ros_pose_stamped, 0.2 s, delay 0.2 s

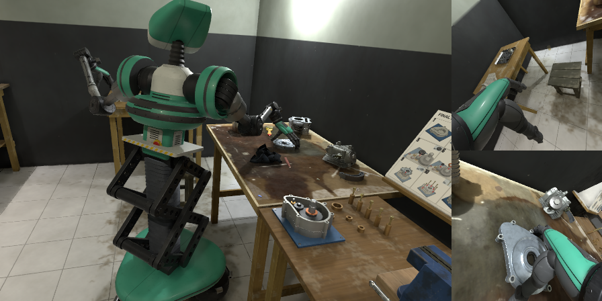R 635 -317 4, 0 1 -100, 0 -100 -1, 96, tips 16 -31 112, 21 125 112, 4 125 112, -12 126 108, -30 121 88. L 241 677 226, 0 0 -100, -100 0 0, 96, tips 15 12 123, 21 -106 124, 4 -106 125, -13 -107 122, -28 -104 102. Base. Camera -838 -746 581, 81 44 -39, 50 -86 6
right_pose: {position: {x: 0.6352, y: -0.3168, z: 0.0042}, orientation: {x: -1.000, y: 0.002, z: -0.001, w: 0.006}}
right_gripper: {position: 0.0960}
right_thumb: {thumb_x: 0.0156, thumb_y: -0.0313, thumb_z: 0.1115}
right_index: {index_x: 0.0212, index_y: 0.1247, index_z: 0.1116}
right_middle: {middle_x: 0.0039, middle_y: 0.1254, middle_z: 0.1124}
right_ring: {ring_x: -0.0121, ring_y: 0.1256, ring_z: 0.1084}
right_little: {little_x: -0.0296, little_y: 0.1214, little_z: 0.0879}
left_pose: {position: {x: 0.2412, y: 0.6772, z: 0.2258}, orientation: {x: -0.708, y: 0.707, z: -0.002, w: 0.001}}
left_gripper: {position: 0.0960}
left_thumb: {thumb_x: 0.0150, thumb_y: 0.0120, thumb_z: 0.1231}
left_index: {index_x: 0.0211, index_y: -0.1057, index_z: 0.1242}
left_middle: {middle_x: 0.0040, middle_y: -0.1062, middle_z: 0.1253}
left_ring: {ring_x: -0.0126, ring_y: -0.1069, ring_z: 0.1215}
left_little: {little_x: -0.0281, little_y: -0.1044, little_z: 0.1022}
base: {forward: 0.0000, left: 0.0000, turn_left: 0.000}

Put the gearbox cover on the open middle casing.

right_pose: {position: {x: 0.6347, y: -0.3163, z: 0.0019}, orientation: {x: -1.000, y: 0.002, z: -0.001, w: 0.006}}
right_index: {index_x: 0.0212, index_y: 0.1240, index_z: 0.1114}
right_middle: {middle_x: 0.0039, middle_y: 0.1258, middle_z: 0.1130}
right_little: {little_x: -0.0292, little_y: 0.1211, little_z: 0.0884}
left_pose: {position: {x: 0.2410, y: 0.6771, z: 0.2259}, orientation: {x: -0.708, y: 0.707, z: -0.002, w: 0.001}}
base: {forward: 0.0001, left: 0.0000, turn_left: 0.000}
